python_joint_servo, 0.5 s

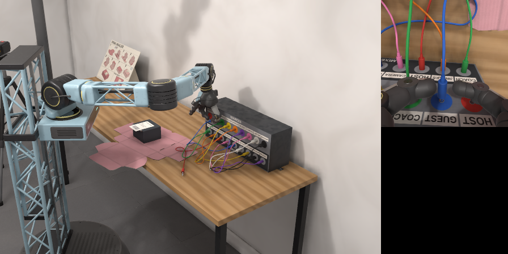R joints 28 83 86 101 -89 77 -54, 737 253 138, 13 9 -99, -60 80 0, 21, tips 0 -23 158, 30 124 157, 0 21 160, -30 117 163. Torso joints 553. Base. Camera 612 -1929 1112, 1 91 -42, 100 -1 0
arm.servo_j([0.492, 1.444, 1.494, 1.755, -1.556, 1.343, -0.943])
arm.gripper.move(0.021)
arm.move_thumb(0.000, -0.023, 0.158)
arm.move_index(0.030, 0.124, 0.157)
arm.move_middle(0.000, 0.021, 0.160)
arm.move_ring(-0.030, 0.117, 0.163)
torso.move(0.553)
base.move(0.000, 0.000, 0.000)

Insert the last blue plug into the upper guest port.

arm.servo_j([0.535, 1.411, 1.437, 1.936, -1.819, 1.252, -0.843])
arm.move_index(0.030, 0.125, 0.157)
arm.move_middle(0.000, 0.022, 0.160)
arm.move_ring(-0.030, 0.121, 0.160)
